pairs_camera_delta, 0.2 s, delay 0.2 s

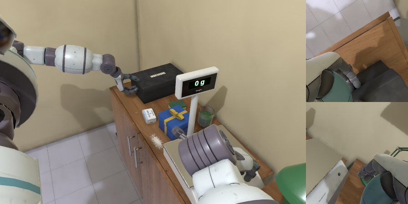R 197 223 591, 1 79 62, 89 -29 35, 119, tips 21 -14 152, 30 130 154, 6 130 155. L -108 -114 1339, 81 0 59, 31 -85 -43, 31, tips 22 -35 153, 30 -86 154, 6 -87 155. Camera 1644, -1 -79 -62

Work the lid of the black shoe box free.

R: position x=+0 y=+0 z=+0 | L: position x=-1 y=-1 z=-1 grip=-3 thumb thumb_x=+0 thumb_y=-1 thumb_z=+0 index index_x=+0 index_y=+1 index_z=+0 middle middle_x=+0 middle_y=+1 middle_z=+0
